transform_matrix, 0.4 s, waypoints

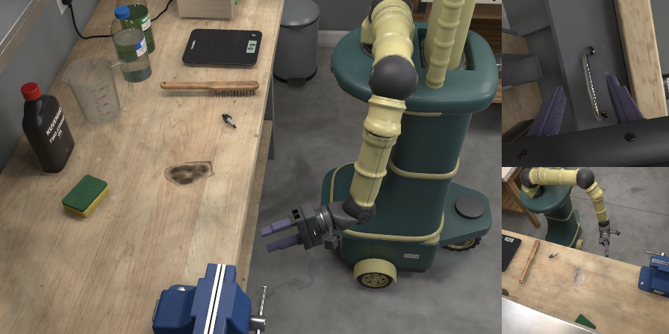R 325 587 791, 92 35 -20, 21 0 98, 50. Camera 204 1360 1895, 13 -67 -74, -99 -13 -5
matrix: -0.338 0.210 0.917 0.325 0.938 -0.005 0.347 0.587 0.077 0.978 -0.196 0.791; gripper: 0.050

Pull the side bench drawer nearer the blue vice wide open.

matrix: -0.338 0.210 0.917 0.403 0.938 -0.005 0.347 0.580 0.077 0.978 -0.195 0.776; gripper: 0.040
